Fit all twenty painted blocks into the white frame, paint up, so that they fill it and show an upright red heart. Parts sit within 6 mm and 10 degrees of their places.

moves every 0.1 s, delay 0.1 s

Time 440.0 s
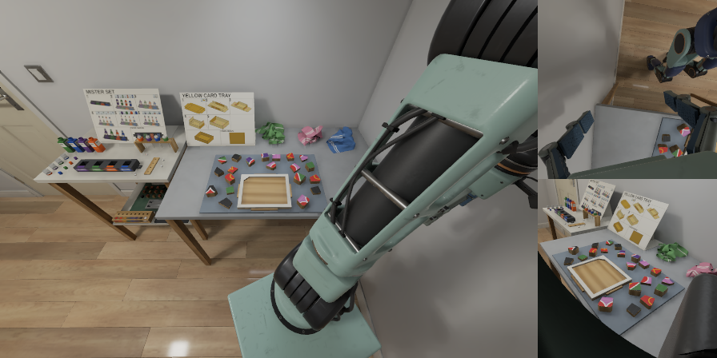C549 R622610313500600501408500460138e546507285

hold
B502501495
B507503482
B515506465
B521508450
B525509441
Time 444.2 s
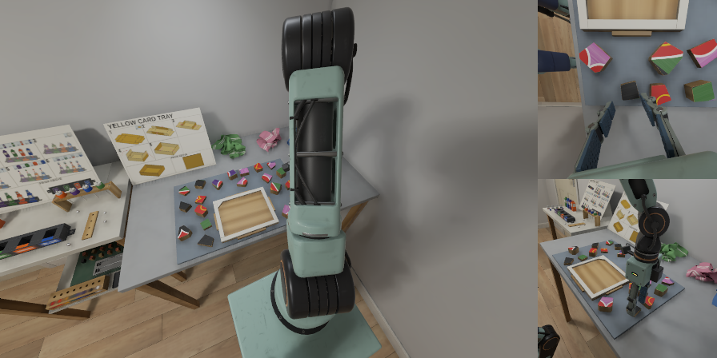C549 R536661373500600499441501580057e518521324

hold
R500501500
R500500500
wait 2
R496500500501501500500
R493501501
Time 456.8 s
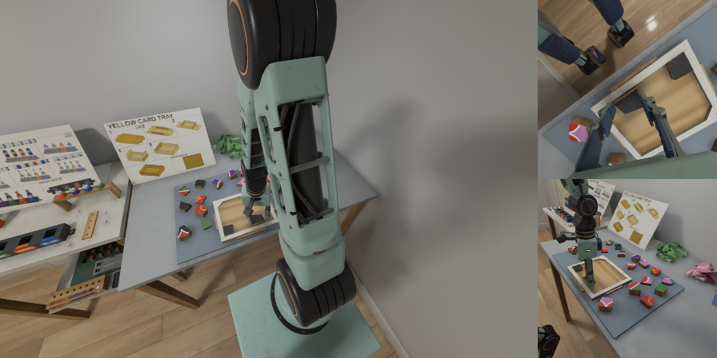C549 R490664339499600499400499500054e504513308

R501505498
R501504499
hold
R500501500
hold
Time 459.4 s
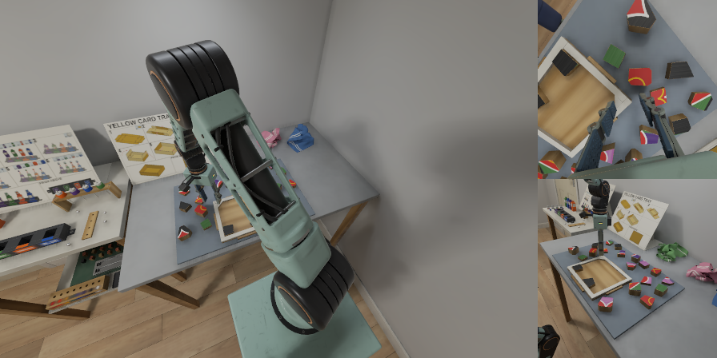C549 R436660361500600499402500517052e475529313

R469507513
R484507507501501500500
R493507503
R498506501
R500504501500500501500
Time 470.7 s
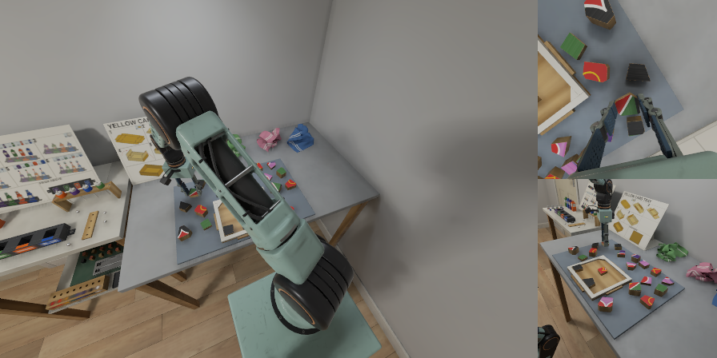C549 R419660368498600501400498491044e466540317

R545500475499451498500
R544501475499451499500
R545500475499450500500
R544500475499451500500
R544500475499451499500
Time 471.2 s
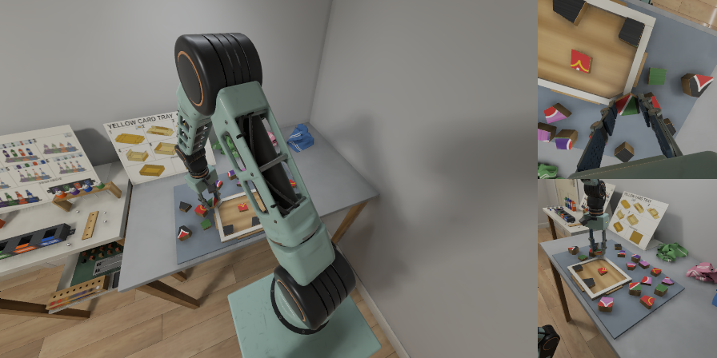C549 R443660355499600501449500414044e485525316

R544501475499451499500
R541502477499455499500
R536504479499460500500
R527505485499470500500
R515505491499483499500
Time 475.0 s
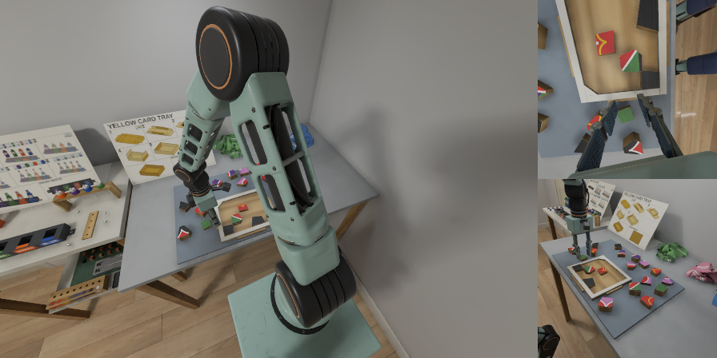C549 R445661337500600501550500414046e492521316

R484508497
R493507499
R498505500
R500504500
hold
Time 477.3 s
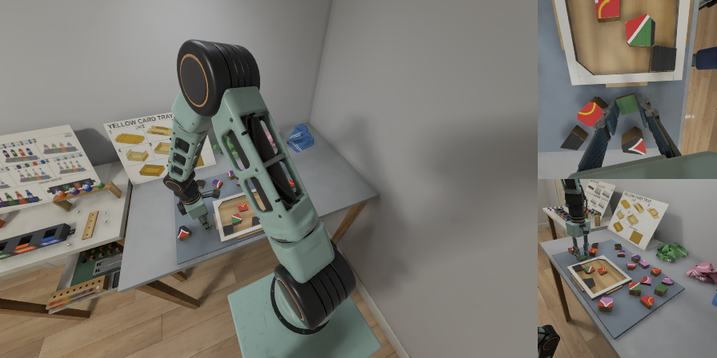C549 R436669336499600500555501416037e484528319

hold
R502497500500503500500
R505491501500508500500
R512484504500519500500
R520479507499533500500
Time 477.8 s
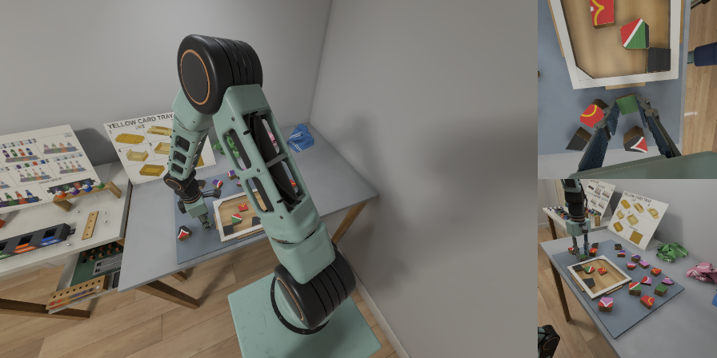C549 R438667336499600501547501412036e485527318

R527481508499544500500
R530487509500549500500
R530494509500548499500
R530498509500549499500
R530499509500549500500
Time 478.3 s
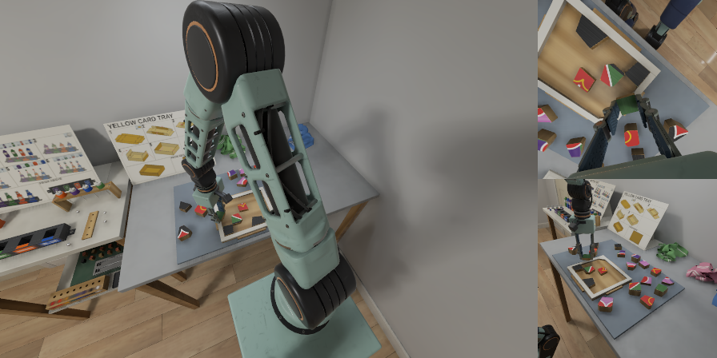C549 R453660341499600500464500407036e492518311

R530500508500549500500
R531500509500550500500
R530500509500549499500
R530500509500549499500
R530500509500548500500
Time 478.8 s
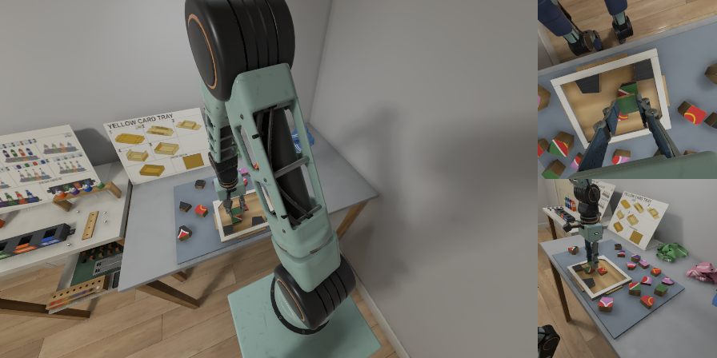C549 R469660345499600500404499474036e494516307

R532500509500550500500
R531500509500549500500
R530500509500549499500
R531501508500550499500
R528503507500545500500
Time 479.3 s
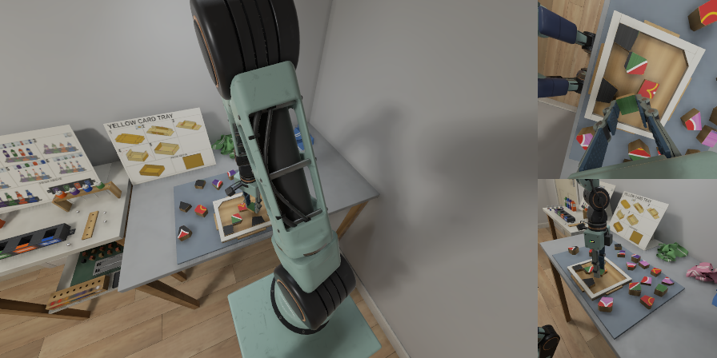C549 R486660350499600500422499563036e496515307

R525505507500539500500
R519507506500529499500
R510507503500517499500
R504506501501507499500
R501505500501502500500
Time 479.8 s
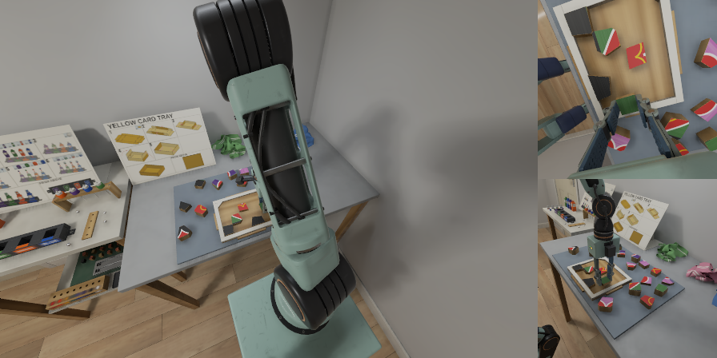C549 R496663353499600499467500595036e495517310

R500504500
hold
hold
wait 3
R499501499
R499503499499499500500
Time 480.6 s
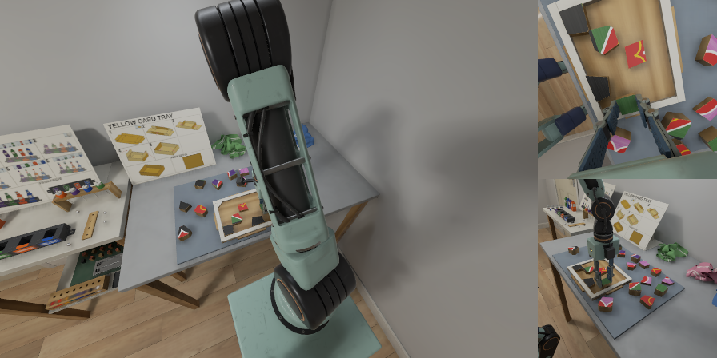C549 R496665353499600500468499595036e495518311

R499505499
R500505500
R501505500
R502504501
R501504501
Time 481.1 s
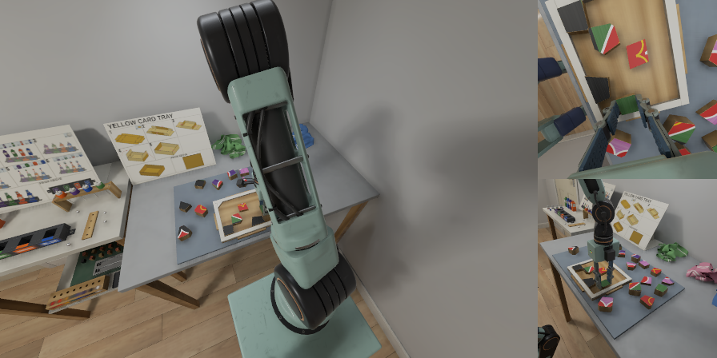C549 R496667353499600499467500594036e495519313

R500503500
hold
hold
R500500500500499500510
hold
hold
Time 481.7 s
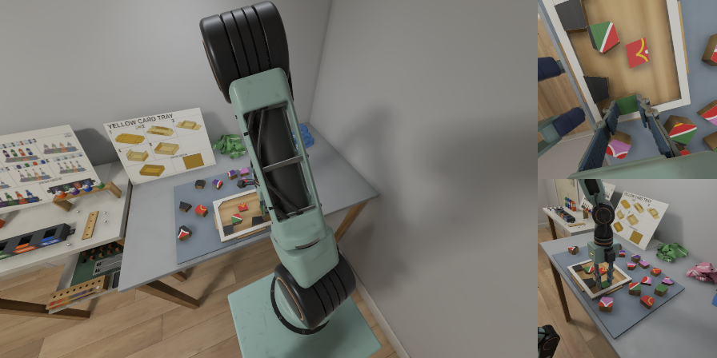C549 R496668353499600499466500594037e495520315

hold
R500499500
R500495500
R500489500
R500485501
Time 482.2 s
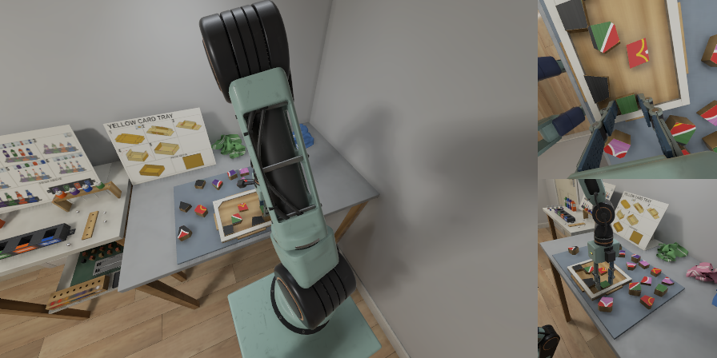C549 R496667353499600499466500594047e495519314

R500484505500498500515
R501488519500492500500
R501494535500485500500
R502499549500479500500
R502501559500474500500
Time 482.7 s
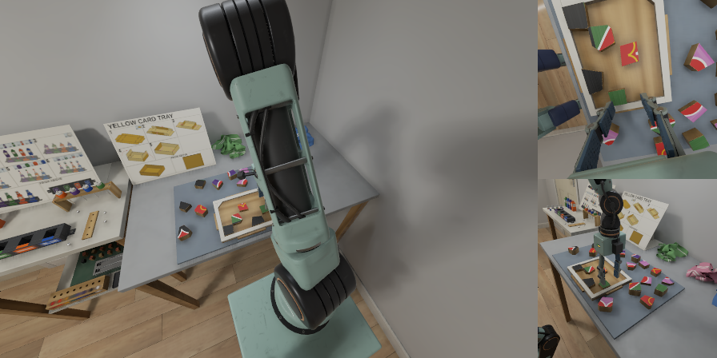C549 R496660361499600500455500589062e496518313

R503501564500472500500
R503502561501473500500
R502504555501475500500
R501506545501480500500
R501508529501487500500
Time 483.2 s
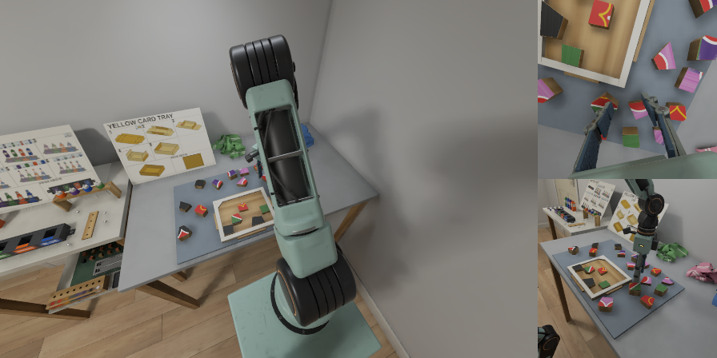C549 R498661393499600499418500558062e499531330

R500508515501493501500
R500506505
R499504501
R499502500
R500501500
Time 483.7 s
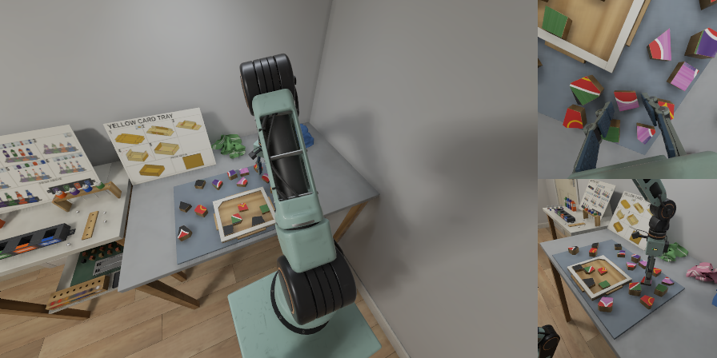C549 R498664401498600499412499547062e501537336

hold
hold
hold
R500504499
R500509499501501499500
R500511499
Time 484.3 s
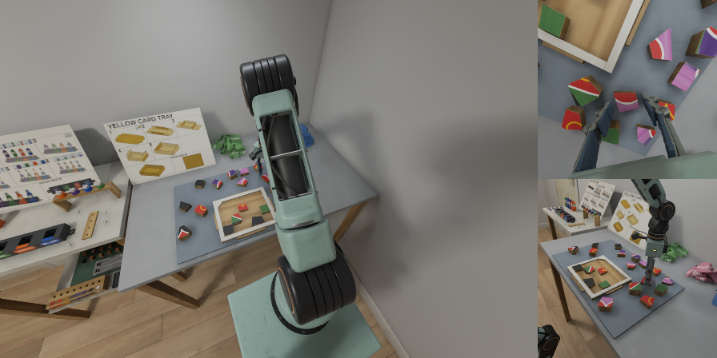C549 R498666401499600500412499547062e501537336

R500509500
R500506500
R500503500
hold
hold
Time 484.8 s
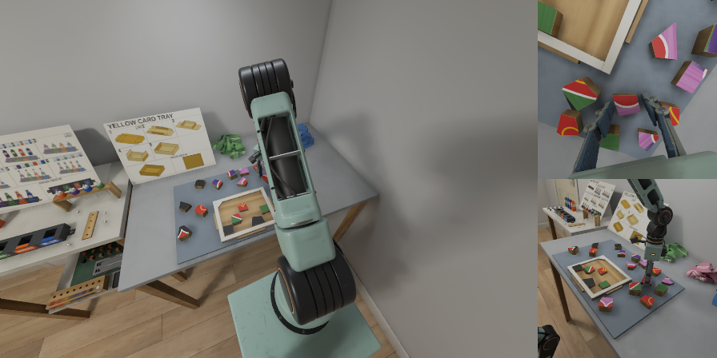C549 R498669401499600500412499548062e500539338

hold
R500500500500500500460
R500500500500500500460
R500500500500500500460
R500500500500500500460
R500500500500500500460
R500500500500500500490
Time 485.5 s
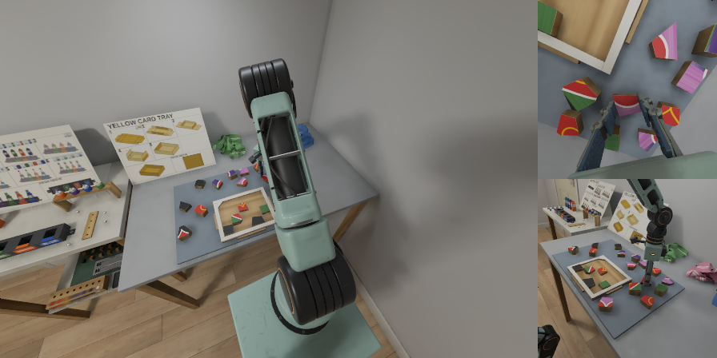C549 R498670401499600500412499548045e500539338

R499497497500498500490
R496491492500493500490
R488485481500485500500
R481480467499475500500
R475481457499467500500
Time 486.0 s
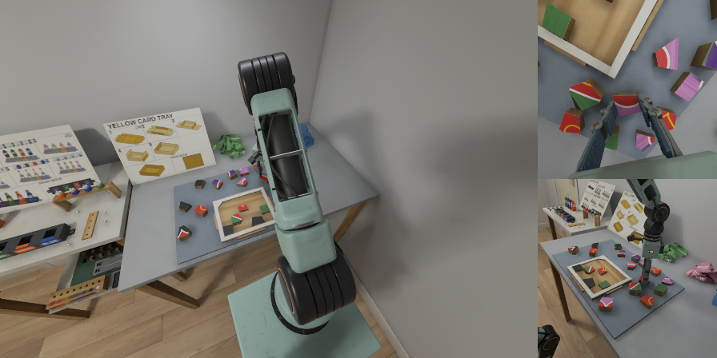C549 R496666397499600501407499537044e500535334

R473488453499463500500
R474497455499465500500
R477503460499470500500
R484506471499479500500
R490507483499487500500
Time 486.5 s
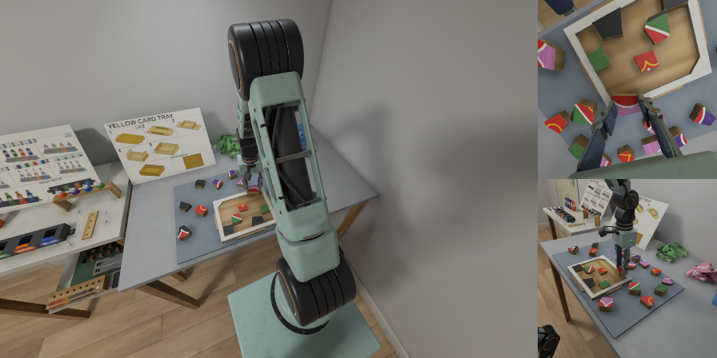C549 R483661374499600501403499475044e500523322

R495506494499494500500
R499505498
R500504500
R501502500
hold
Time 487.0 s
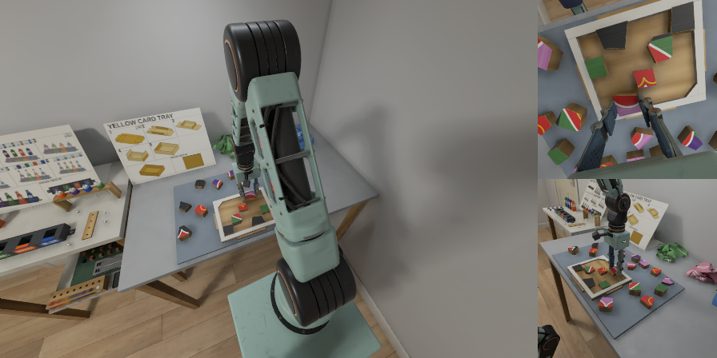C549 R480664369499600500407499463044e499523322

hold
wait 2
R500501499
R500502499
R500503499
R500504500
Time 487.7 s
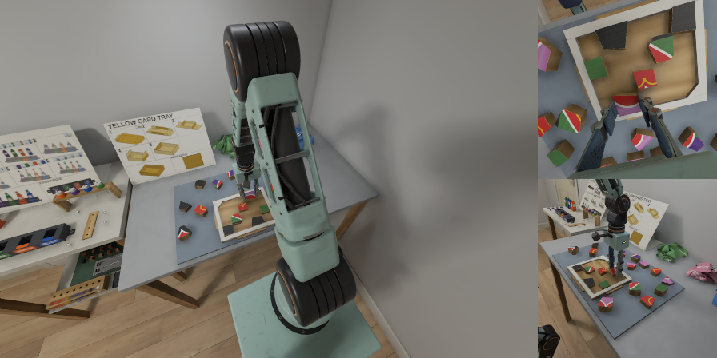C549 R480665369499600500407499464044e499524322

R500505501
R499505502
R499504501
R500502500
R500501500
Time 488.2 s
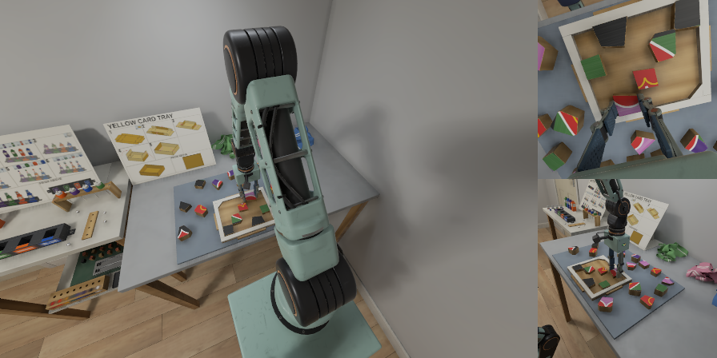C549 R480667369499600500407499464044e498525324

hold
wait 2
R500500500500500500510
R500500500500500500509
hold
hold
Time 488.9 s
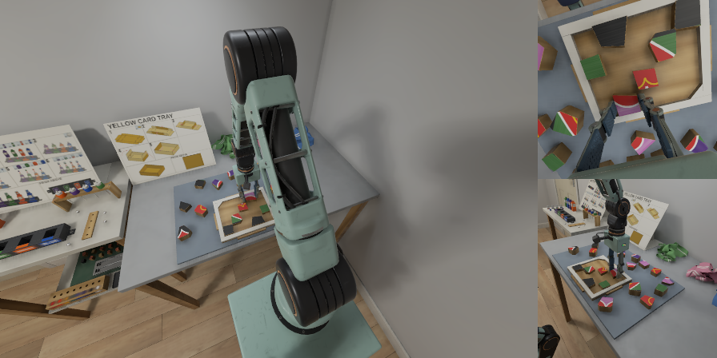C549 R479667369499600500407499464053e498525324

R500497500
R500492500
R501487500
R501483502500499500500
R505485510500493500510
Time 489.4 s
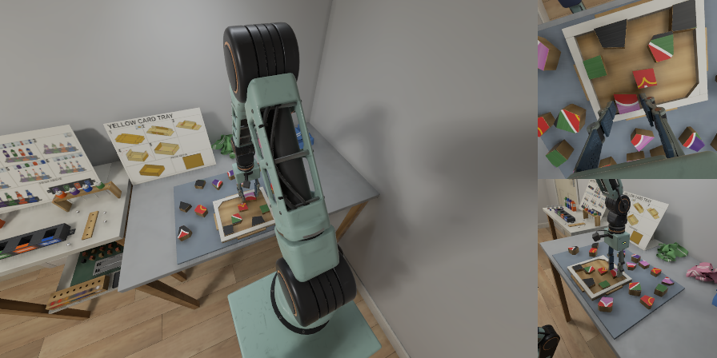C549 R480664369499600500407499464053e499523322

R510492523500483500500
R517498537500472500500
R522500547500464500500
R525501553500459500500
R525501555500458500500
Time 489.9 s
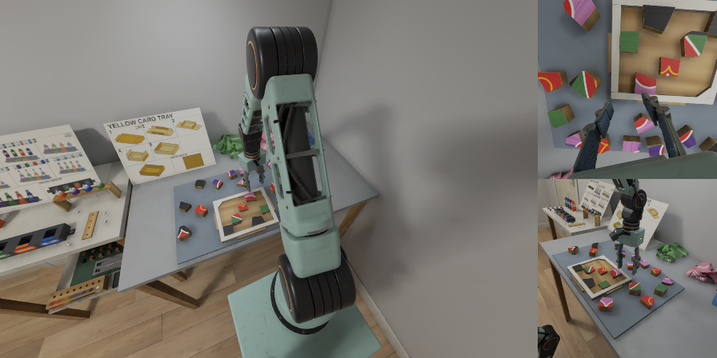C549 R487660384499600500428500431063e507526328

R524501555500458500500
R525501556501457500500
R523504551501460500500
R520506544501466500500
R514508532501475500500
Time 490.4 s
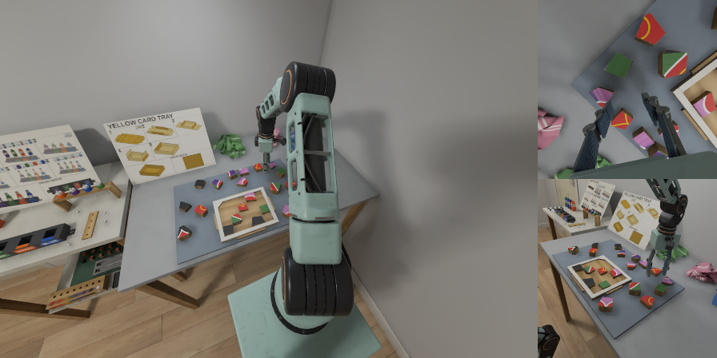C549 R500660413499600500498500400063e522543344

R508508519501485500500
R502507508501494500500
R500505502
R500504500501500500500
hold
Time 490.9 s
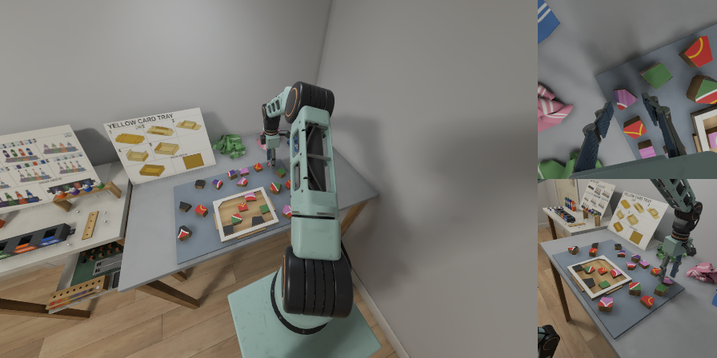C549 R505664423499600500523500403063e525553349

hold
R500500500
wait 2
R501504500
R502507500
R502507500
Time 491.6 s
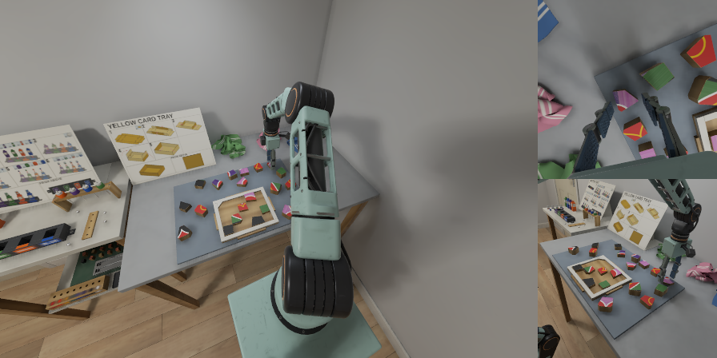C549 R505666423499600500523500403063e525553349

R500505500
hold
hold
hold
R500500500500499501460
R500500500500499501460
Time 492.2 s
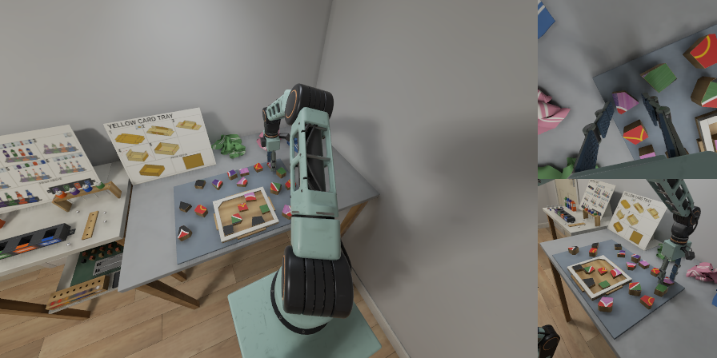C549 R505667423499600500523501403063e525554350

R501500500500500500460
R500500500500500500460
R500500500500500500460
R500500500500500500490
R499499499500501500490
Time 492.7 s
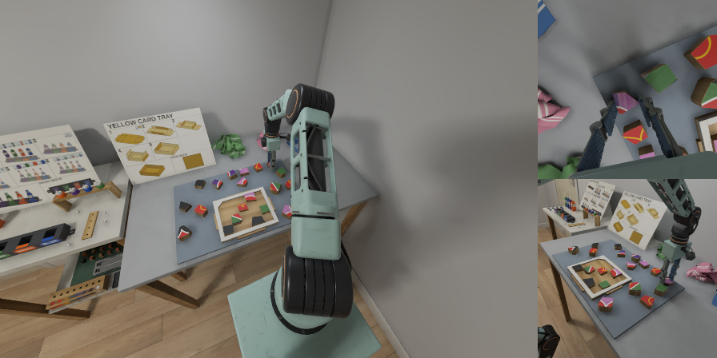C549 R505667423498600500524501403046e526554350

R496494496500506500490
R492488490500512500500
R484482480500525500500
R476479470500537500500
R472483465499543500500
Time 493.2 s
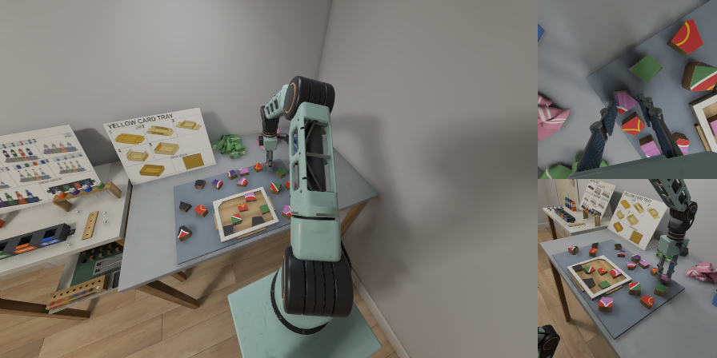C549 R501663418498600501503501400046e523548346

R470490463499547500500
R471497464499547500500
R470499463499547500500
R470499463499547500500
R469499463499548500500
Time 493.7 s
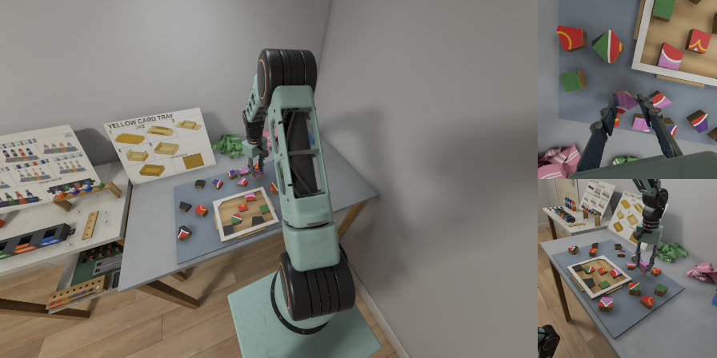C549 R485658398499600501426500433046e507533334

R469500463499547500500
R470500463499547500500
R470499463499547500500
R469499463499547500500
R469500464500546500500
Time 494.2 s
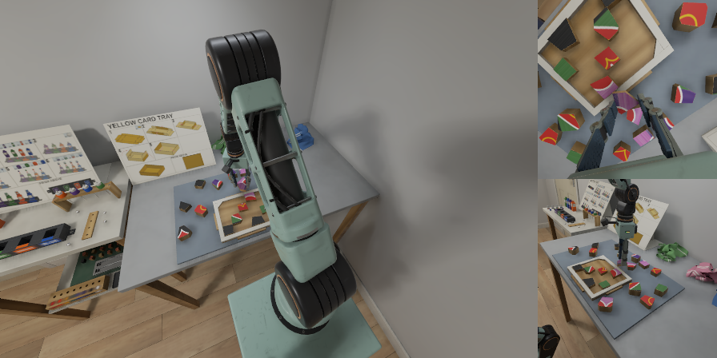C549 R468658378499600500401499517046e491526321

R470502463500546500500
R474503468500541500500
R478505474500534500500
R486507484499521500500
R493507492499511500500
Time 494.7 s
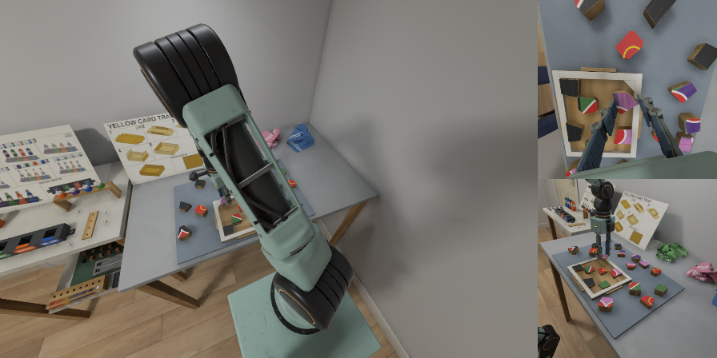C549 R453660359499600500443500582046e477524307

R498506497
R500504499
R500503500
hold
R500500500501500500500
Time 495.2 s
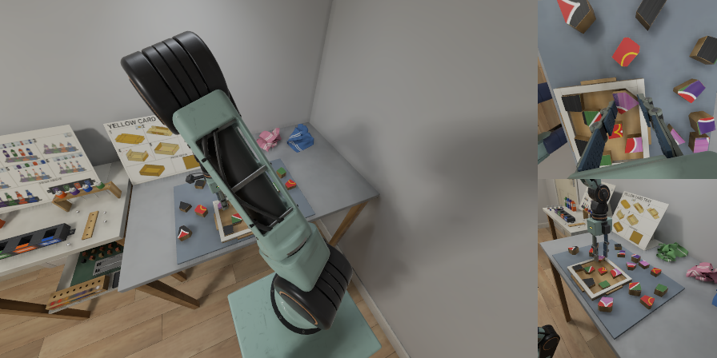C549 R451663357499600499451500587046e475525307

hold
hold
hold
R500501499
R500503499
R500505499
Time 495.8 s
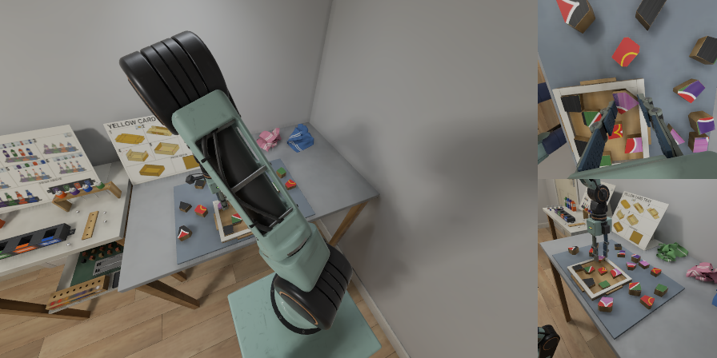C549 R451663357499600500451500587046e474525306

R500505500
R499505500
R497504500
R498503500
R499503500
